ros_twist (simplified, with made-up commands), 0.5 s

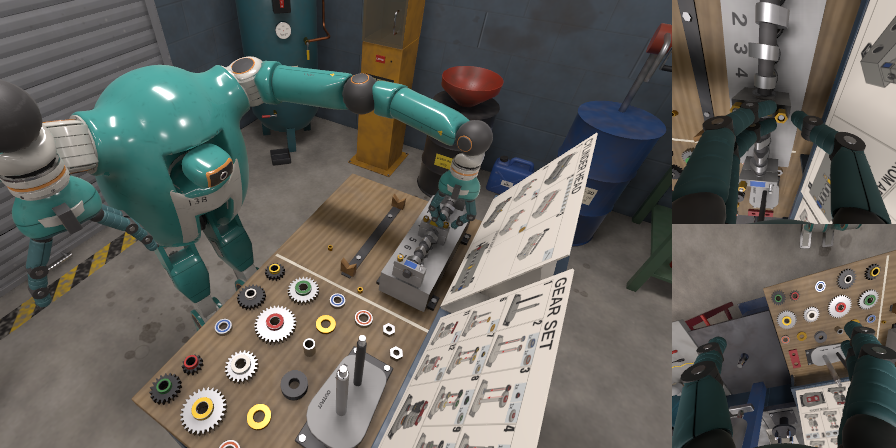R 418 -319 1205, 0 0 -100, 0 100 0, 126, tips 0 -75 146, 12 74 147, -12 74 147. L 642 349 980, 0 -1 -100, 96 28 0, 15, tips 0 17 145, 12 -16 146, -12 -15 146. Base. Camera 901 -342 1629, -49 53 -70, 73 69 1

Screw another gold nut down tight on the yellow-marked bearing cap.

right_twist: {linear: {x: 0.000, y: 0.000, z: 0.000}, angular: {x: 0.00, y: 0.00, z: 0.00}}
right_gripper: {position: 0.126}
right_thumb: {thumb_x: 0.000, thumb_y: 0.000, thumb_z: 0.000}
right_index: {index_x: 0.000, index_y: 0.000, index_z: 0.000}
right_middle: {middle_x: 0.000, middle_y: 0.000, middle_z: 0.000}
left_twist: {linear: {x: -0.005, y: 0.001, z: 0.001}, angular: {x: 0.01, y: 0.03, z: 2.15}}
left_gripper: {position: 0.015}
left_thumb: {thumb_x: 0.000, thumb_y: 0.000, thumb_z: 0.000}
left_index: {index_x: 0.000, index_y: 0.000, index_z: 0.000}
left_middle: {middle_x: 0.000, middle_y: 0.000, middle_z: 0.000}
cmd_vel: {linear: {x: 0.000, y: 0.000}, angular: {z: 0.000}}
